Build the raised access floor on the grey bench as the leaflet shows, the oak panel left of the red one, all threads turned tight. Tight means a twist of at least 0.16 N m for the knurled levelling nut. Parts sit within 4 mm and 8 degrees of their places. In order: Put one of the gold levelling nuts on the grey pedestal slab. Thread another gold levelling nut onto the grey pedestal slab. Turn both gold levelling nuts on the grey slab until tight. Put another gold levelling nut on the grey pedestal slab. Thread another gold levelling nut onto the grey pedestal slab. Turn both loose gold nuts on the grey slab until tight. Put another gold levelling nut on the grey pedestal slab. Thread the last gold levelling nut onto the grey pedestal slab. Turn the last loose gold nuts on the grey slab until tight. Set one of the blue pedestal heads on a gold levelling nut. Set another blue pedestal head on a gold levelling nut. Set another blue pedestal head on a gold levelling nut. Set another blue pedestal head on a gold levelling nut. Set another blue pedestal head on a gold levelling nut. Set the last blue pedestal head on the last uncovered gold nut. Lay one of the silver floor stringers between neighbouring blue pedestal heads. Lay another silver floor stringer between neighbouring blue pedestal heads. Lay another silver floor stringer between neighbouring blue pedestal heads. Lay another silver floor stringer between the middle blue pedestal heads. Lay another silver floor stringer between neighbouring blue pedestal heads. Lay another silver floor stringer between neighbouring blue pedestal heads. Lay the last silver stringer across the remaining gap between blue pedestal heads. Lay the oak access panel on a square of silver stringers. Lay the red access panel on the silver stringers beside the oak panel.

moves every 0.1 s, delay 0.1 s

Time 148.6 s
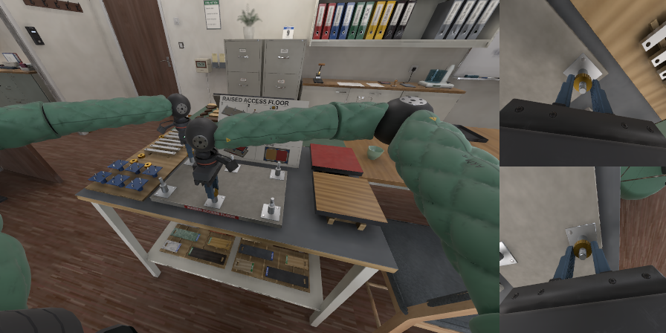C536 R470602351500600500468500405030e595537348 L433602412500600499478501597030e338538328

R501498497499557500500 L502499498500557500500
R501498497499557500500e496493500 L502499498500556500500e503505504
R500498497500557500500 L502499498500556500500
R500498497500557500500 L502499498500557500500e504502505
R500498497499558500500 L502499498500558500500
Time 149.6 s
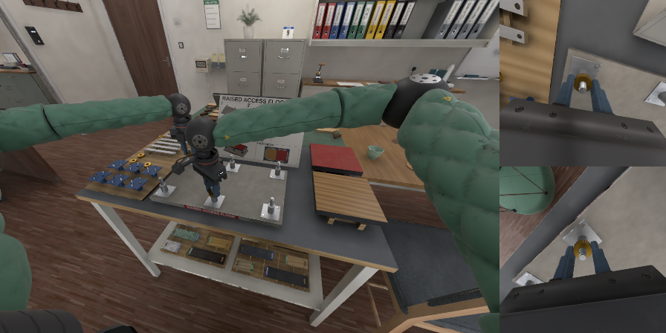C536 R470602351500600500433500575030e594525346 L433602411499600500596501471030e338540328

R500498499500534500500 L501499498500534500500
R500498499500513500500 L501499498499513500500
hold
hold
R500498498500494500511 L501499497500494500510
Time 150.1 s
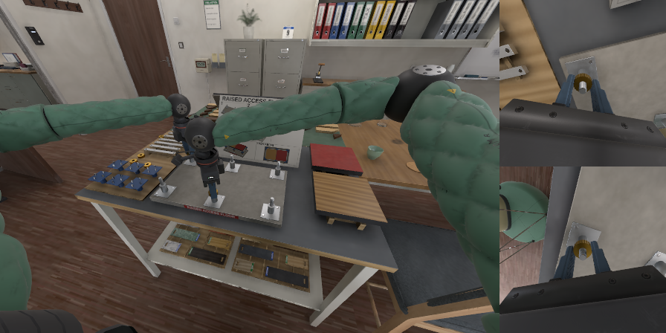C536 R470602351500600500469500595030e593521345 L433602412500600500576500435030e338540328

R500498498500485501500 L501499497500485500500
R500498498500468501500 L501499497499468500500e504499505
R501499499500453500500 L501498498499452500500
R501499500500445500500 L502497499500444501500e504499505
R501500499500443500500 L501499499500443501500
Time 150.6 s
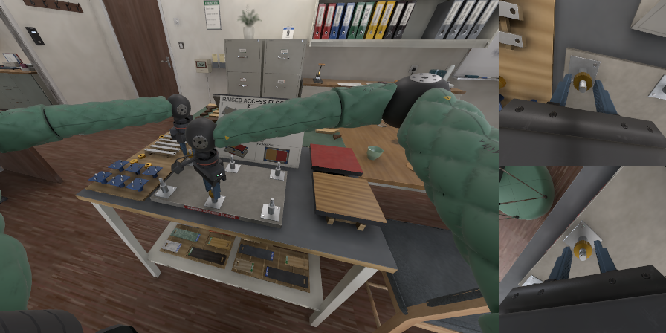C536 R469602351500600500424500565041e594525346 L433603411500600499599500484040e338541328

R501499499500444500500 L501498500500444500500e504497504
R501498499501443500500 L500498499500443500500
R500498499501443500500 L500497498500443500500
R500498499500443500500e498512503 L501498498500443500500e503501504
R501499499500442500500 L501498499500442500500
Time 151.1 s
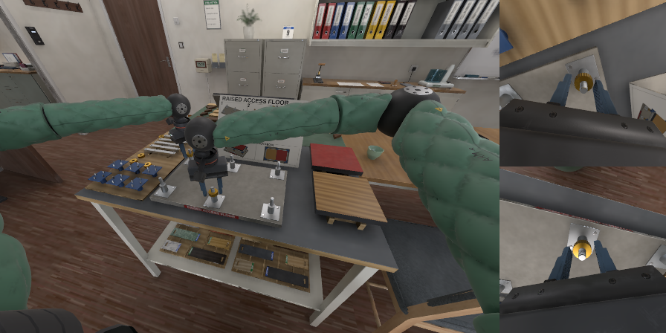C536 R469602351500600500405500467041e594531347 L433602411500600499563501577040e338539328

R501499498500444500500 L501498499500444500500e504497504
R501499498500443500500 L501499499500443500500
R501498499500443500500 L501497499500443500500
R501498500500443500500 L501498499500443500500e503500504
R500499499500443500500 L501498499500443501500
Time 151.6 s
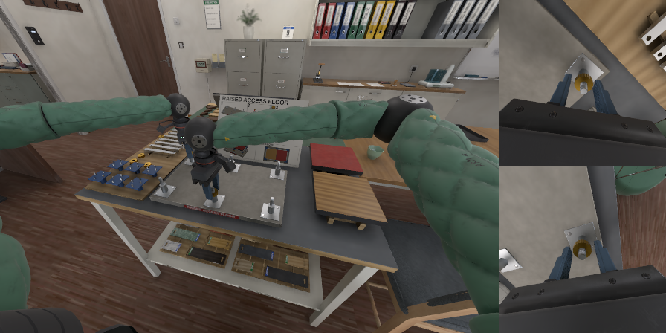C536 R470602351501600500481500402041e595536348 L433602411501600500465501594040e338538328

R500499498500443500500 L501498499500443501500
R501499499500443500500 L501499499500443500500e503498503
R501498499500443500500e499508501 L500499499500443500500
R501498499500444500500 L500497499500444500500
R501498499500445500500 L501497499500445500500
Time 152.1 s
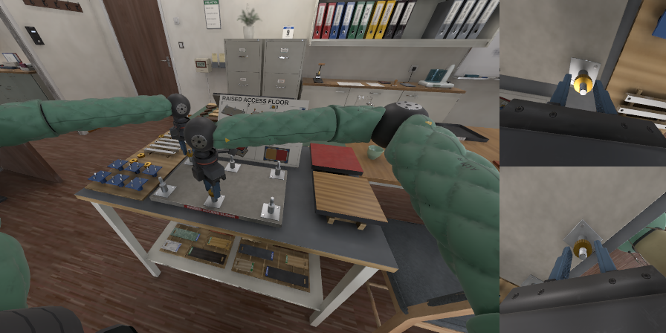C536 R470602351501600500576500434041e595540348 L433602411500600500401500516040e338537328

R500500499500445500500 L501498498500445500500
R500499499500444500500 L501499499500444500500e503499504
R501499499500447500500 L500499499500447500500
R501498499500464500500 L500498499501464500500
R501499498500486500500 L501498498501486500500
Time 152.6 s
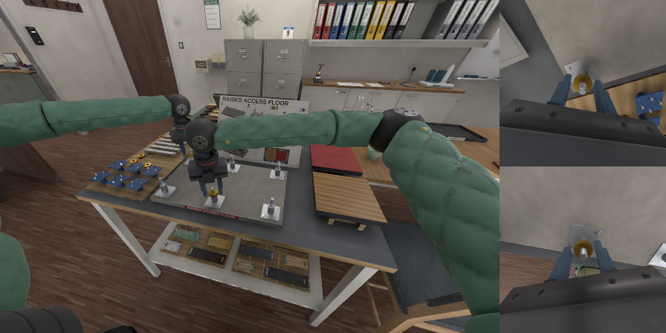C536 R470602351500600501596500526041e595544349 L433603411500600500432500427040e338537328

L501498499500498500500
L501498499
R500498499500501500480 L501498499500501500480
R500498499500505500500 L501498498500505500500
R501499499500512500500 L500498498500512500500
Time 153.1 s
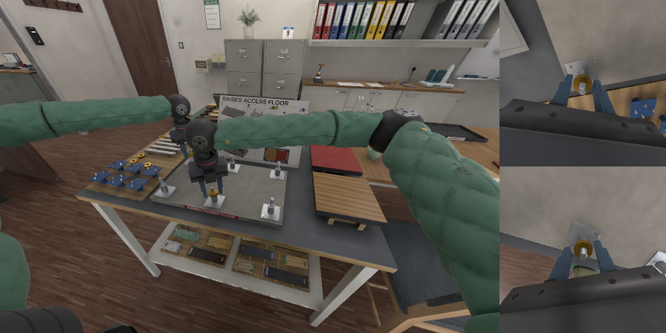C536 R469602351500600500595499530031e595544349 L433603411500600501435501424031e338537328

R500499499500528500500 L500498498500528500500e504499504
R500499499500544500500e499497500 L500498498500544500500
R500499499500552500500 L500498499500551500500
R500499500500555500500 L500498499500554500500e503504505
R500499500501553500500 L500498499500553500500
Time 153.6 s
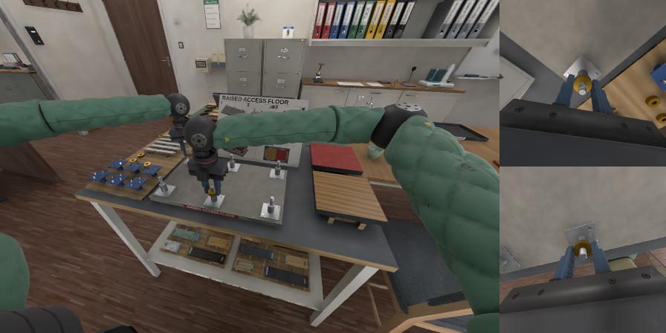C536 R469601351501600500593499464030e595541348 L433602411501600500402501481030e338537328

R500499500501554500500 L500498499500554500500e504501505
R500499500501555500500 L500498499500555500500
R500499500500554501500 L500498499500554500500
R501499500500554501500 L500498499500553500500e504501505
R501499500501555500500 L501498500500554500500
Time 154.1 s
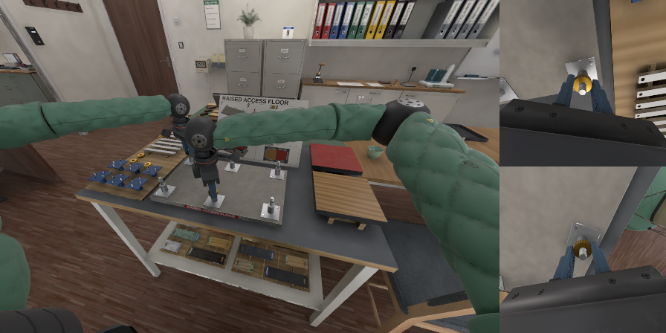C536 R470602351500600499511499401030e595538348 L432602411501600500438501578030e338538328

R501499500501554500500 L501498500500553500500
R501499500501553500500 L501498500500553500500e503504505
R501499500501554500500 L501498499500554500500
R502499500500554500500 L501498499500553500500e504501505
R502499500500554500500 L501498499500553500500
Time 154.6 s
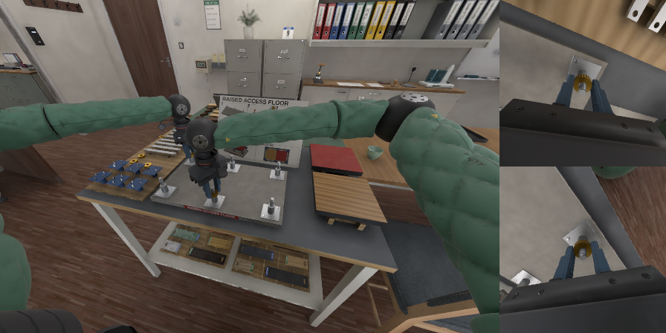C536 R470602351500600499429499429030e595535348 L433603412500600499521501598030e338539328

R502499500501553500500e497492499 L502498499500552500500e504501505
R502499499501555499500 L501498499500554500500
R502499499500553499500 L502498499500552500500
R502499499500546500500 L501498499500546500500e503501504
R502499499500539500500 L502498499500539500500
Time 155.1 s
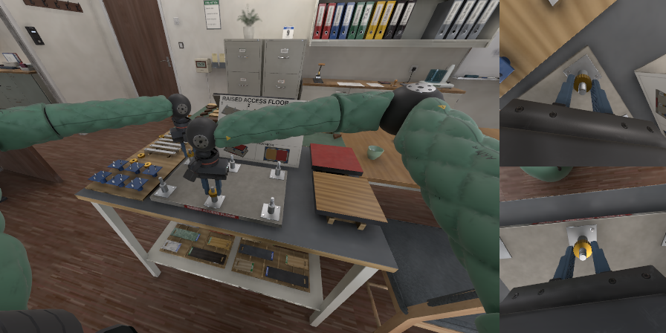C536 R470602351499600499402499519030e595530347 L433602412500600500592500539030e339540329

R502499499500532499500 L502498498500532500500
R502499499500526499500 L501498498500526500500
R502499499500520500500 L501498498500520500500
R502499499500516500500 L501498498500515500500
R502499499500509499500 L501498499500509500500
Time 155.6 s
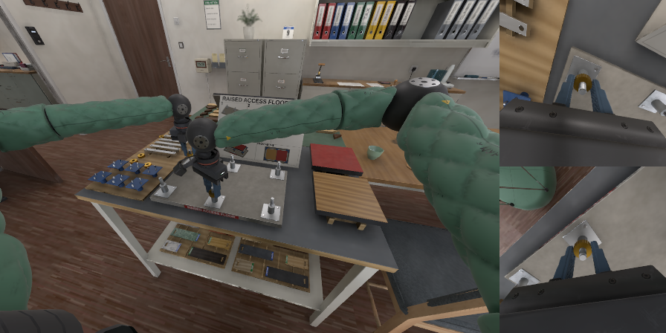C536 R470602351499600500422499563030e595527346 L433603412500600500600500490030e338540329

hold
R502499498500502500500
hold
hold
L501498499500503500500
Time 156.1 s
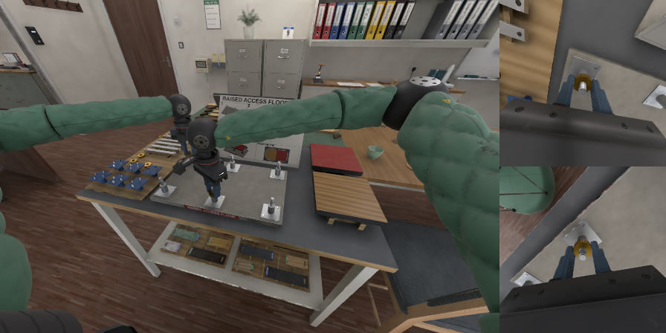C536 R470602351499600500425500567030e595526346 L433603412500600500599500485030e338541329

L501498499500507500500e504497504
L502498499500515500500
L502498499500522500500
L502498499500518500500
hold
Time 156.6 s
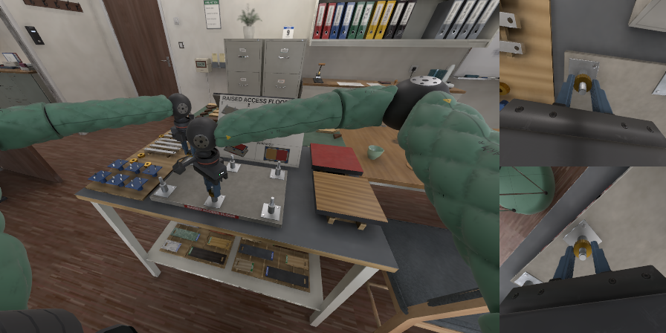C536 R470602351499600500426500567030e595526346 L433602412500600499593500464030e339539329

L501498498
hold
R501499499500500500500
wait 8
R501499499500500500512 L501498498500502500513
hold
hold
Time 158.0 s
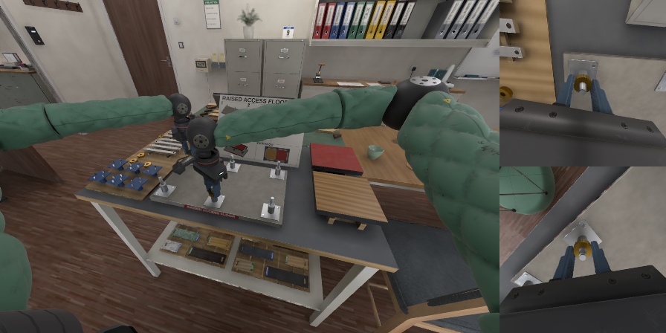C536 R470602351499600500425500567032e595526346 L433602412500600500592500461031e339540329

hold
R500491498 L501494499
R501478498500501500500 L501486499
R508467497501498500500 L498477498500499500500
R520463495501491500500 L494471497501496500500
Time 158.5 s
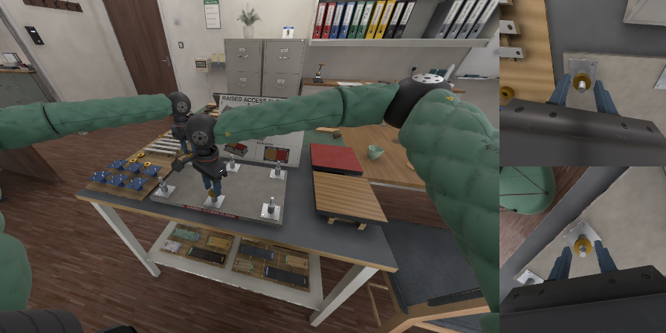C536 R470598351499600499426500567042e595524345 L433600412500600499591500460042e339539329

R534466492500486500500 L486473497501495500500
R544478490500485499500 L477481496500495500500
R550487489500485499500 L470489496499495501500e489502486
R552492489500485500500 L466492496500495500500e488501483
R552496488500486500500 L467495496500495500500
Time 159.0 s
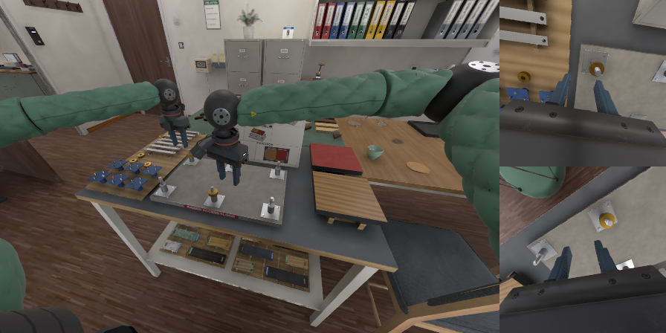C536 R488585347500600500413499549042e613519338 L423589411500600500594500467042e333538322

R554498488500485500500 L466496495500495500500
R552498488500485499500 L467498495500495501500
R552499489500485499500e546509472 L467499495500495500500
R553499489500485499500 L467500495500494500500
R552499488499486500500 L467501495500494500500
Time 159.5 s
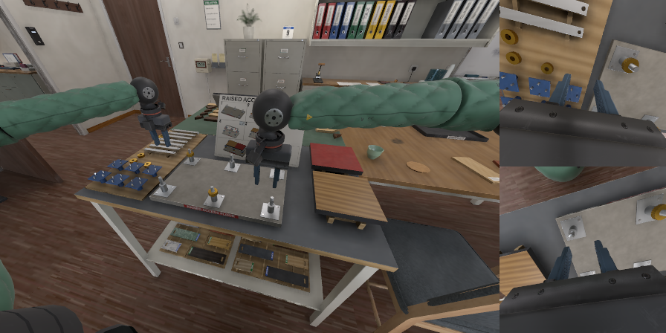C536 R515583342499600501403499523042e640523323 L405588409500600500597500476042e325541311

R552499488499486500500 L467504495500495501500
R552499489500486499500 L469507496500495501500
R552499489500485499500e540511459 L471512496500495500500
R553499488500485500500e539511454 L474518496501495500500
R552498488500486500500 L481520496501495500500
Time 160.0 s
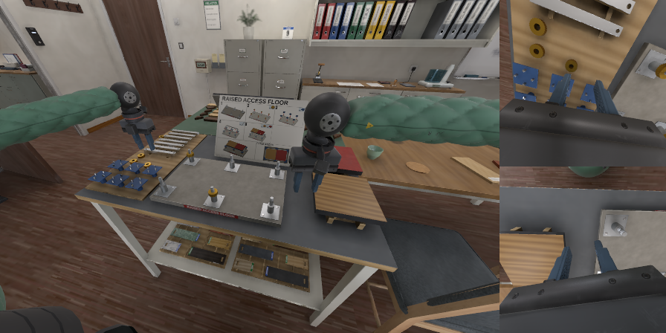C536 R543584336500600500400500496042e664530302 L388593407500600500599500486042e320546301

R552499489500486499500 L490519498500495500500
R553499489500485499500 L496519499500496500500
R552499489500485500500e528513449 L500522500
R549499489500485500500e525512450 L500524499
R541499490500485499500e519510459 L500522499
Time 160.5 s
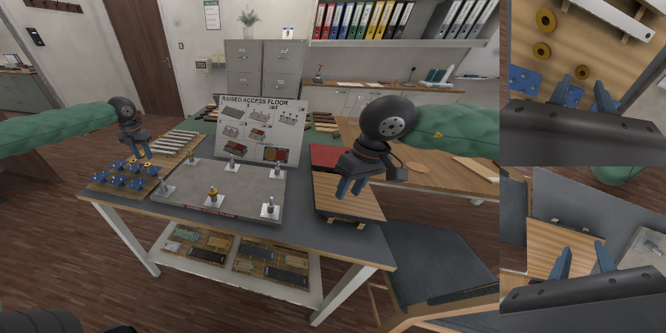C536 R573584330499600500406499467042e685538268 L382606407500600500600500493042e317550298

R531499493500485499500e512508471 L500520499
R519499496500485499500 L501513499
R508499498500489500500 L501506499
R503499498500495500500
hold
